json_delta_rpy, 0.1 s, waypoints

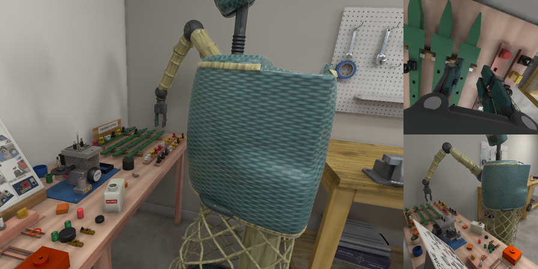R 709 -537 116, 1 0 -100, -98 -21 -1, 40. Base. Camera -151 749 529, 36 -88 -29, -91 -40 7

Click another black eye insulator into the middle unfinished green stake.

{"arm": {"position": {"x": -64.6, "y": -38.3, "z": -0.6}, "rotation": {"roll": -0.3, "pitch": 0.3, "yaw": 0.0}}, "base": {"forward": -0.1, "left": 0.0, "turn_left": 0.0}}
